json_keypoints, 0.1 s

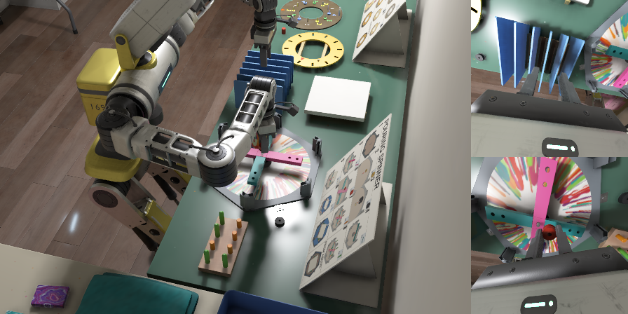R 392 -24 113, 0 0 -100, 38 -93 0, 25. L 341 306 184, 0 1 -100, -7 -100 -1, 41. Base. Camera 611 -1177 1227, -18 69 -70, 98 21 -5
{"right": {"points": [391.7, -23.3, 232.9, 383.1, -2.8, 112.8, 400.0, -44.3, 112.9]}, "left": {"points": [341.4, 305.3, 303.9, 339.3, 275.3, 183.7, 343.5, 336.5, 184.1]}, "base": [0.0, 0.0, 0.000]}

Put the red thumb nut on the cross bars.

{"right": {"points": [382.9, -1.2, 224.0, 378.3, 8.3, 104.0, 387.0, -9.7, 103.9]}, "left": {"points": [341.3, 305.2, 303.9, 339.3, 275.2, 183.7, 343.4, 336.3, 184.0]}, "base": [0.1, -0.1, 0.000]}
